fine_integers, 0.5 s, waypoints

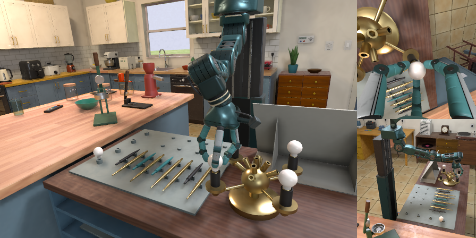R 673 133 173, 25 -6 -97, 71 -67 22, 36, tips 0 -25 152, 23 13 152, -23 14 152. Base. Camera 1201 335 481, -82 -48 -31, -49 87 -6
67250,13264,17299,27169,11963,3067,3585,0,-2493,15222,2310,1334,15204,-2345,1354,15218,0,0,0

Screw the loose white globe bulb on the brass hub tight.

67390,13417,17363,28574,-4371,1343,2064,0,-1378,14814,1003,630,14696,-941,551,14614,3,0,0
